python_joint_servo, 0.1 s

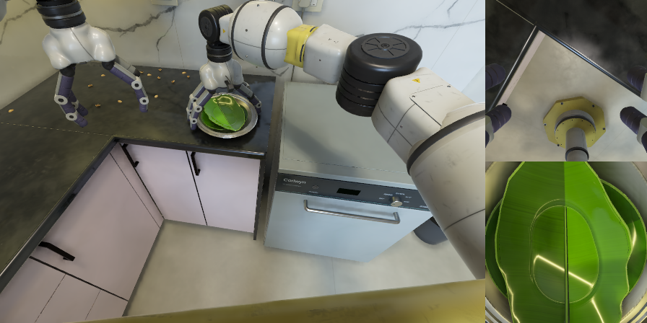R joints 95 -3 -98 41 -80 88 116, 893 4 872, 0 0 -100, -29 96 0, 202, tips 30 -140 219, 29 137 221, -29 136 222, -29 -139 219. L joints 111 40 -103 86 -74 93 -27, 765 351 1020, 0 0 -100, 32 -95 0, 151, tips 29 88 235, 29 -88 235, -29 -88 234, -29 88 235. Torso joints 566. Camera 148 -7 1428, 66 -6 -75, -9 -100 0
right.servo_j([1.654, -0.049, -1.716, 0.716, -1.401, 1.535, 2.032])
right.gripper.move(0.202)
right.move_thumb(0.030, -0.140, 0.219)
right.move_index(0.029, 0.137, 0.221)
right.move_middle(-0.029, 0.136, 0.222)
right.move_ring(-0.029, -0.139, 0.219)
left.servo_j([1.944, 0.701, -1.790, 1.508, -1.290, 1.618, -0.465])
left.gripper.move(0.151)
left.move_thumb(0.029, 0.088, 0.235)
left.move_index(0.029, -0.088, 0.235)
left.move_middle(-0.029, -0.088, 0.234)
left.move_ring(-0.029, 0.088, 0.235)
torso.move(0.566)

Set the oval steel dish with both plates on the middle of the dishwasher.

right.servo_j([1.653, -0.051, -1.718, 0.714, -1.402, 1.536, 2.033])
right.move_thumb(0.030, -0.117, 0.228)
right.move_index(0.029, 0.105, 0.232)
right.move_middle(-0.029, 0.106, 0.232)
right.move_ring(-0.029, -0.103, 0.233)
left.gripper.move(0.150)
left.move_thumb(0.029, 0.089, 0.235)
left.move_middle(-0.029, -0.089, 0.234)
